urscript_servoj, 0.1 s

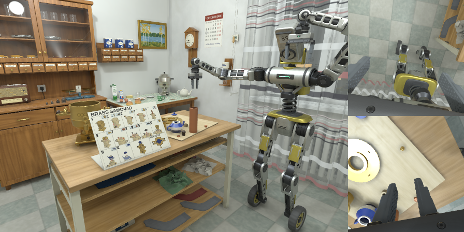R joints 75 74 -46 64 72 -114 92, 396 -595 291, 0 0 -100, -95 31 0, 28. L joints 158 33 -112 94 146 -107 57, 307 148 528, 0 0 -100, 0 -100 0, 110. Torso joints 467. Base. Camera 1572 691 524, -57 -77 -27, -80 60 -1
servoj([1.3004, 1.2932, -0.7961, 1.1112, 1.2575, -1.9871, 1.6068]) # right
rq_move(190) # right
servoj([2.7636, 0.5814, -1.9531, 1.6328, 2.5520, -1.8629, 1.0034]) # left
rq_move(0) # left
set_torso([0.467])
set_base([0.000, 0.000, 0.0000])

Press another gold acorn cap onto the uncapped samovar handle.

servoj([1.2073, 1.3178, -0.8003, 1.1214, 1.2994, -1.8990, 1.6035]) # right
set_base([0.000, 0.000, 0.0001])
